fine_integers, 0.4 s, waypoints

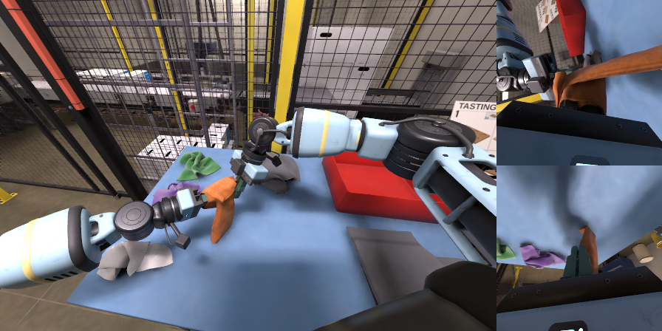R 527 -65 127, -14 44 -89, -95 -31 0, 2. L 516 -24 144, 31 -93 -20, 34 30 -89, 8. Base. Head -14 40. Camera 197 -21 517, 74 -19 -65, -25 -97 0
52736,-6535,12670,-22746,16493,5478,205,51637,-2436,14448,1207,21250,-16182,798,0,0,0,-2490,7025

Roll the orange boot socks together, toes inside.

52723,-6511,12689,-22739,16499,5486,0,52287,-4520,14001,1230,21262,-16202,901,5,9,2,-2491,7031
